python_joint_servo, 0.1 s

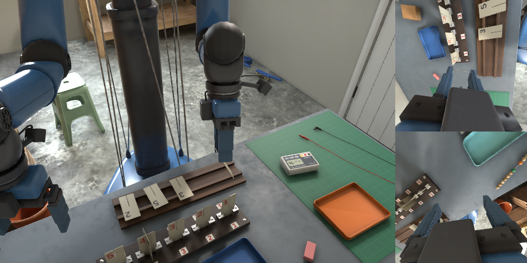R joints 9 33 77 0 -109 6, 619 -305 965, 2 0 -100, -26 -97 0, 94. L joints -17 19 102 -2 -104 -85, 569 71 984, 29 -6 -96, -94 19 -30, 35. Torso joints 731. Camera 1000 -130 1436, -73 24 -64, 31 95 1
right.servo_j([0.164, 0.583, 1.342, 0.001, -1.902, 0.101])
right.gripper.move(0.094)
left.servo_j([-0.300, 0.333, 1.782, -0.031, -1.816, -1.480])
left.gripper.move(0.035)
torso.move(0.731)

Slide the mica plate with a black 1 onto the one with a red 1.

left.servo_j([-0.203, 0.411, 1.677, 0.168, -1.838, -1.348])
left.gripper.move(0.026)
